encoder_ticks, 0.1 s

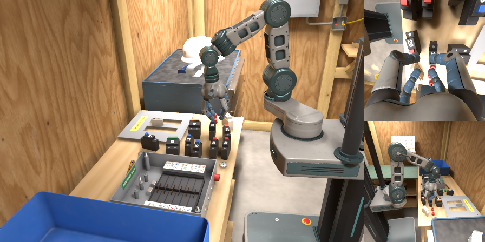R joints 60 -72 1 127 -1 59 58, 395 -87 112, -12 -1 -99, 70 -71 -7, 35, tips 0 -27 157, 28 0 157, 0 27 157, -27 0 157. Torso joints 565. Base. Camera 331 1069 704, 17 -87 -47, -99 -16 -6
2730,1233,2060,3490,2033,2719,2711,35,0,-27,157,28,0,157,0,27,157,-27,0,157,565,0,0,2048

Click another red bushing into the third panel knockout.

2754,1337,2152,3400,2066,2780,2549,37,0,-28,157,28,0,157,0,28,157,-28,0,157,565,0,0,2048
